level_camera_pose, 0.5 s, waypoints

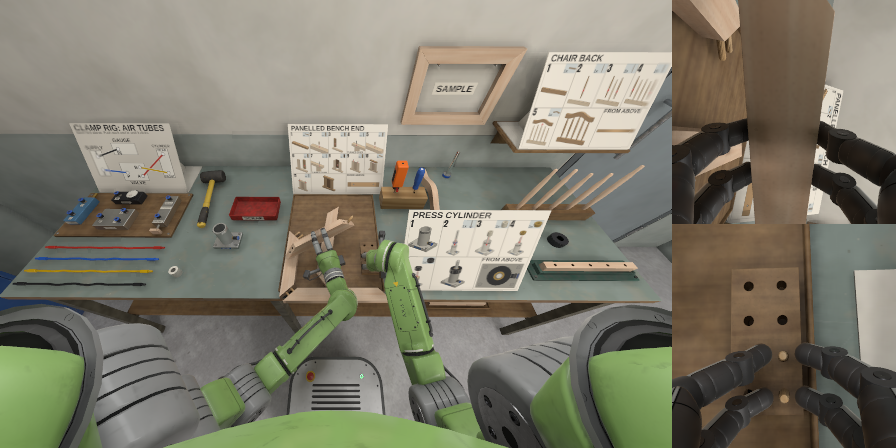R 140 729 360, 0 91 41, 100 0 -1, 16, tips 19 -16 146, 18 16 146, -18 16 146, -18 -16 146. L -56 668 425, -30 11 95, -18 -98 5, 37, tips 18 25 146, 18 -27 146, -18 -28 146, -18 25 145. Base. Head 0 54. Camera 780, 0 81 59, 100 0 0
R535682340500591541600500499016t500500500i500500500m500500500r500500500 L486667356470511595482402505037t500500500i500500500m500500500r500500500 B500500500 E500500

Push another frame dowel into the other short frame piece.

R535682340500591541600500499004t500505500i500494500m500494500r500506500 L486667356470511595482402505022t500465483i500550472m501551471r501453472
